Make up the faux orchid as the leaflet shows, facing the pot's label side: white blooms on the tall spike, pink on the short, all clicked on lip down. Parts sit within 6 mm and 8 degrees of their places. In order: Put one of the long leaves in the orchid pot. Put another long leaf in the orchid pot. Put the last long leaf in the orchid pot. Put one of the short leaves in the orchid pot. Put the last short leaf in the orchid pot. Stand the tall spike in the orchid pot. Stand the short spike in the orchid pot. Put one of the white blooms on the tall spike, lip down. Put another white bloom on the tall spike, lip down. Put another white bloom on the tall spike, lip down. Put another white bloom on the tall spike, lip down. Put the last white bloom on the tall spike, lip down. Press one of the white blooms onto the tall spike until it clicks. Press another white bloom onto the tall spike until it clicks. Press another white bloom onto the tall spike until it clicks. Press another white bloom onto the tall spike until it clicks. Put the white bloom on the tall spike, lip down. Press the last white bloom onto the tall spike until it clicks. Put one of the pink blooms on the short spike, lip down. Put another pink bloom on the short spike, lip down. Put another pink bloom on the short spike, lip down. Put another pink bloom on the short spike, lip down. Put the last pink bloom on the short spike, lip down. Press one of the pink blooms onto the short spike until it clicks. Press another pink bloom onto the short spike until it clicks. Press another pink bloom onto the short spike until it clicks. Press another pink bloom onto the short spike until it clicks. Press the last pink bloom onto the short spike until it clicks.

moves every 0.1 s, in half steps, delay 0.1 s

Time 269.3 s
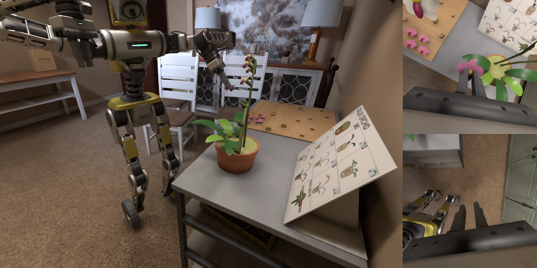C528 R410526406509599489467493406019e336493406 L530554450556581485476499403010e534509518

L466488398497502479500e459484390
L466490396496504481500e451488397
L468492396496504481500
L472500395497504479500
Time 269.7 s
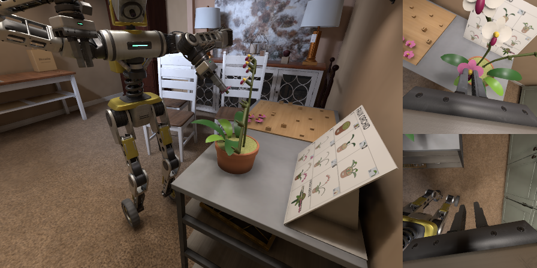C528 R410526406509599489467493406019e336493406 L523551428568572482474500403010e524507495

L478506397495506478500
L490510408496506483500
L503514423495504485500
L516514448496504489500
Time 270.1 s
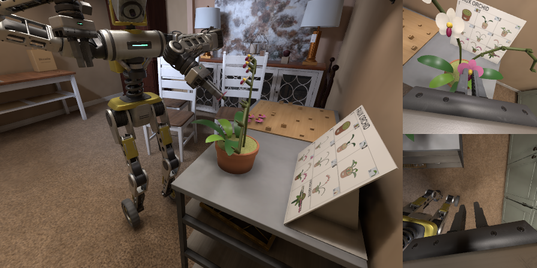C528 R410526406509599489467493406019e336493406 L519552408577561479472501404010e511509480

L521514472497502493500
L517508489
hold
hold
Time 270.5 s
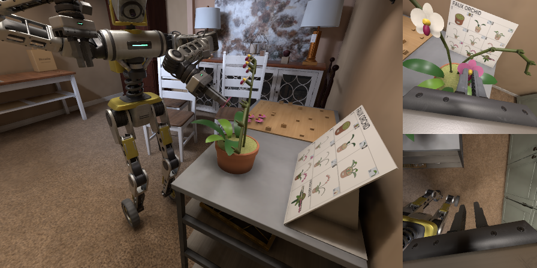C528 R410526406509599489467493406019e336493406 L522554402579557477471501404010e509511479

hold
L519504496
L535508489
L541512489
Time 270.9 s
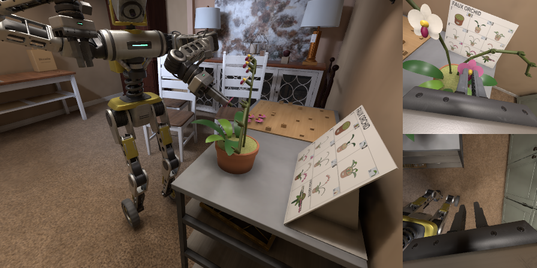C528 R410526406509599489467493406019e336493406 L526555400579557477471501404010e509511479

L538512488
L528510492
L519510496
L513510497
